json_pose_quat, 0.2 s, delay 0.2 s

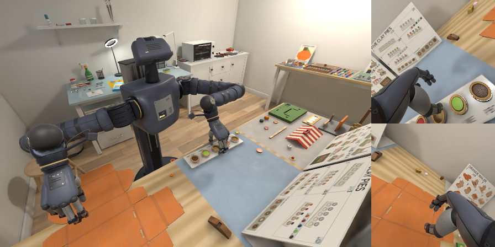R 311 -519 171, 0 1 -100, 93 -37 0, 39, tips 15 20 125, 23 74 126, 6 74 126, -10 40 66, -21 39 60. L 446 21 84, 0 0 -100, -95 32 0, 55, tips 15 -12 124, 23 -82 125, 6 -81 125, -10 -40 66, -22 -39 59. Base. Camera 701 -494 621, -54 62 -57, 76 64 -3
{"right": {"position": [0.311, -0.519, 0.171], "rotation": [0.002, -0.829, -0.560, -0.003], "gripper": 0.039, "thumb": [0.015, 0.020, 0.125], "index": [0.023, 0.074, 0.126], "middle": [0.006, 0.074, 0.126], "ring": [-0.010, 0.040, 0.066], "little": [-0.021, 0.039, 0.060]}, "left": {"position": [0.446, 0.021, 0.084], "rotation": [0.001, -0.581, 0.814, 0.000], "gripper": 0.055, "thumb": [0.015, -0.012, 0.124], "index": [0.023, -0.082, 0.125], "middle": [0.006, -0.081, 0.125], "ring": [-0.010, -0.040, 0.066], "little": [-0.022, -0.039, 0.059]}, "base": [0.000, 0.000, 0.000]}

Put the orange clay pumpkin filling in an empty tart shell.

{"right": {"position": [0.311, -0.520, 0.171], "thumb": [0.015, 0.019, 0.125], "little": [-0.021, 0.039, 0.059]}, "left": {"position": [0.512, 0.103, 0.084], "little": [-0.021, -0.039, 0.059]}}
